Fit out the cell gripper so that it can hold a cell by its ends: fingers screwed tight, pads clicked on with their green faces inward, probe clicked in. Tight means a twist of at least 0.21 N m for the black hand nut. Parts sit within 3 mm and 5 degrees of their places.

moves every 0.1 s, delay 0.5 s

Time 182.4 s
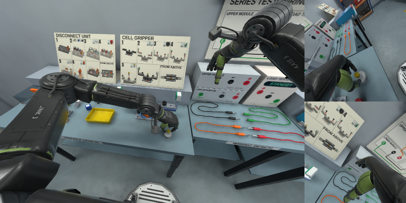C544 R570555352500600500516500599096t515488623i521606624m504606625r487607622l472604602e612542278 L522616319500600501401500490014t515473625i515433626m506456574r490460566l479461559e425548318

Lt501491497i502510496m500500498r500500498l500500498
Lt501485495i502514494m500500497r500500497
Lt502485495m500500497l501500497
Lt502484495m500500497r500500497
L499497499m500500497r500500497l501499498
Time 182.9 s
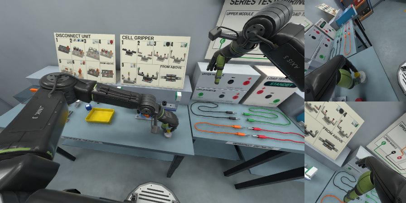C544 R570555352500600500516500599096t515488623i521606624m504606625r487607622l472604602e612542278 L522616319500600501401500490005t515468625i516439627m506456574r490460566l479461559e425548318

L499493499m500500497r500500497l500500498
L500487499
L500481499i502514495m500500497r500500497l500500498
L499480499
L499484499m500500497r500499497l500499498
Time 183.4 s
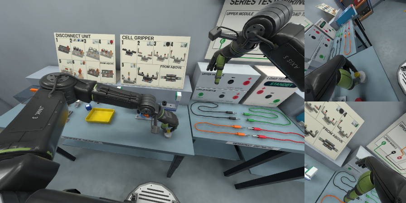C544 R570555352500600500516500599096t515488623i521606624m504606625r487607622l472604602e612542278 L522616319500600501401500490004t515467624i516440625m506456570r490460562l479460556e425548318

L499491499
Lm500500497l500499498
Lm500499498r499499499
hold
hold
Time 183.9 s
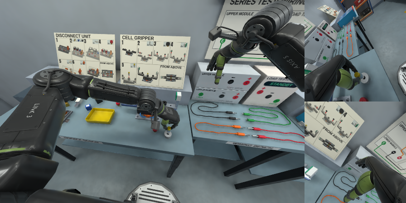C544 R570555352500600500516500599096t515488623i521606624m504606625r487607622l472604602e612542278 L522608319500600501401500490004t515467624i516440625m507456566r490460558l479460553e424544318

L498493501500498500500r500498499l500499500
L496486505500495500500
L490477512500491500500
L484471520500487500500e486482492
L478469530500483500500e482481490
L472471538500480500500e480486489
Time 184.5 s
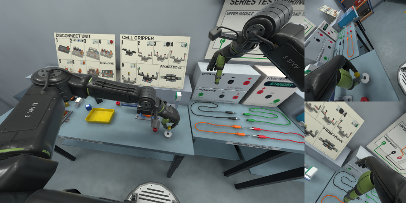C544 R570555352500600499516500599096t515488623i521606624m504606625r487607622l472604602e612542278 L522607319500600501401500489005t515467624i516440625m507455563r490458556l478459551e424543317

L468476544500480500500e480490489
L466481547500480500500
L468488544500481500500
L472493539500482500500
L478500530500485501500
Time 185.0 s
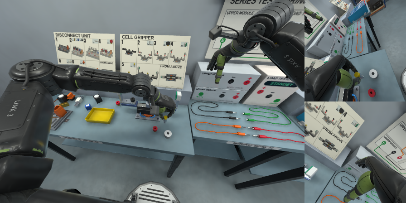C544 R570555352500600500516500599096t515488623i521606624m504606625r487607622l472604602e612541278 L513592333500600500407500463005t515467624i516440625m507455563r490457556l478458551e415535313

L486506519501489501500
L492508510501492500500
L497506504501496500500
L499502500
hold
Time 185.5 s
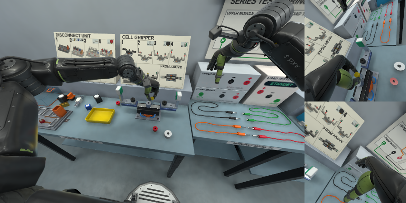C544 R571555352500600499516500599096t515488623i521606624m504606625r487607622l472604602e612541278 L498586354501600499424500435005t515467624i516440625m507455563r490457556l478458551e409534309

hold
hold
hold
hold
hold
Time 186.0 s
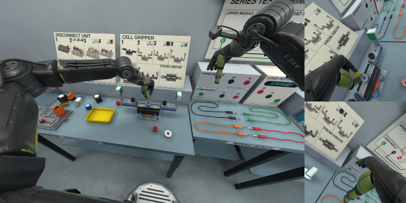C544 R570555352500600500516500599096t515488623i521606624m504606625r487607622l472604602e612541278 L495589358500600500430500428005t515467624i516440625m507455563r490457556l478458551e409535310

hold
L500500499
L500501499
L500502499500499499500
L500502499
L499503498
L499504498
L500504499
L500504499
L500504499
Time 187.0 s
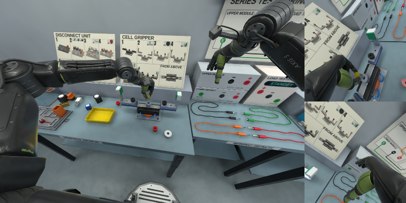C544 R571555352500600499516500599096t515488623i521606624m504606625r487607622l472604602e612541278 L496590358501600500431501428005t515467624i516440625m507455563r490457556l478458551e409535310

L499505499t503485495e502499501
L499505499
L500505499
L500506499
L500506499
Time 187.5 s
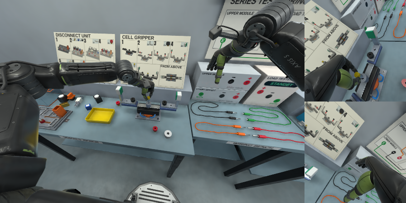C544 R571555352500600500516500599096t515488623i521606624m504606625r487607622l472604602e612541278 L496593358501600500431501428005t515467624i516440625m507455563r490457556l478458551e409537310

L499507499
L499508498
L499508499
hold
hold
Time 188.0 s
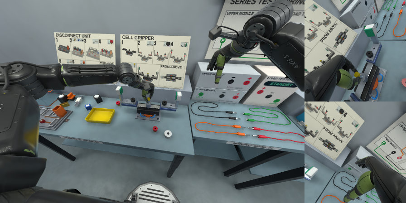C544 R571555352500600500516500599096t515488623i521606624m504606625r487607622l472604602e612542278 L496595358501600501431501428004t516467624i516440625m507455563r490457556l478458551e409537310

L500504498
hold
Lt501493498i501507498
Lt501500500i500501500
L500503499t500502500i500498500
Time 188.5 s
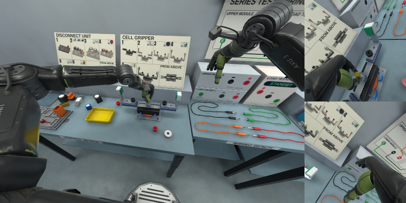C544 R571555352500600500516500599096t515488623i521606624m504606625r487607622l472604602e612542278 L496597359501600501431501428005t516467624i516440625m507455563r490457556l478458551e409537311

L500502498t500504500i499496500
L500499498t500507500i500492500m500500502r500501502l500501501
L499497499t500507500i500492500m500502506r500504504l501502505
L499494499500500500500t500504500i500495500m500501504r500501505l500501503
L499492499m500502505r500501503l501501505
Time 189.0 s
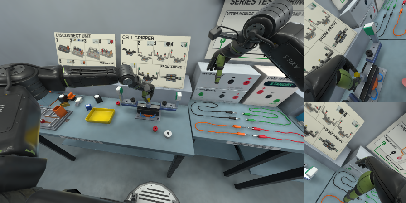C544 R571555352500600499516500599096t515488623i521606624m504606625r487607622l472604602e612542278 L496597358501600500431501428007t516469624i515439626m507455563r490457556l478458551e409538310

L495487498500499500500t500510500i500489500m500502504r500499504l501501504
L488481496500496500500t500515500i500484500m500501504
L476475494500493500500m500499504r500499503l500501502
L463471491500490500500r500500502
L453469489500487500500l500500501e468489472
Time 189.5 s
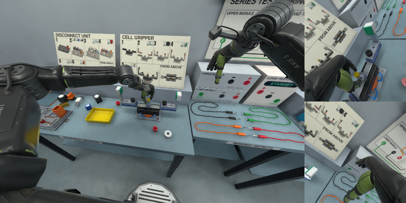C544 R571555352500600500516500599096t515488623i521606624m504606625r487607622l472604602e612542278 L496596358501600500431501428018t515476624i515431625m507456568r490459560l478459555e409537310

L447470488500486501500r500501501
L445471487499485501500r500501501
L445470488499484500500
L445470488499485501500
L445470487499485501500
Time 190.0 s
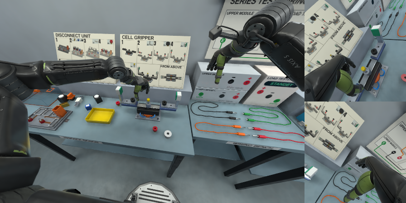C544 R570555352500600499516500599096t515488623i521606624m504606625r487607622l472604602e612542278 L483584355501600500440501420040t515491624i515415625m507457574r490459564l478461559e396532300

L448471488500485501500e481504470
L454474489500487501500e486503475
L464480492499490501500
L477487495499494501500
L488492497500497501500
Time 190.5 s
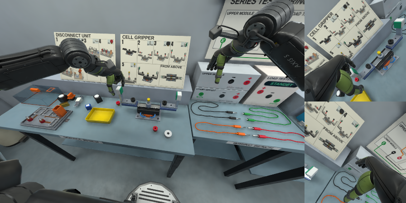C544 R571554352500600499516500599096t515488623i521606624m504606625r487607622l472604602e613541278 L450567349501600500468501405041t515491624i515415625m507456574r490460566l478461559e380534282

hold
hold
hold
hold
hold
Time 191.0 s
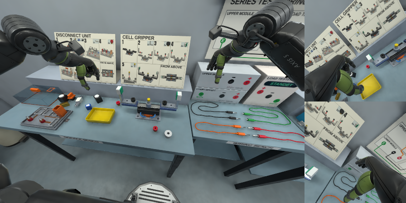C544 R571554352500600499516500599096t515488623i521606624m504606625r487607622l472604602e613541278 L433558346501600500484500401041t515491624i515415625m507456574r490460566l478461559e375536273

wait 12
L501498499500499500500
hold
L501499498500500500500
L501499498
hold
hold
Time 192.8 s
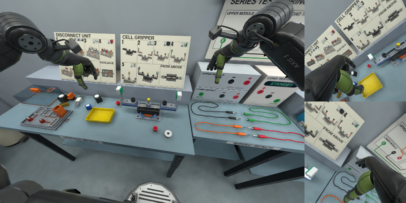C544 R571554352500600499516500599096t515488623i521606624m504606625r487607622l472604602e613541278 L433558346500600500484500401041t515491624i515415625m507456574r490460566l478461559e375536273

done
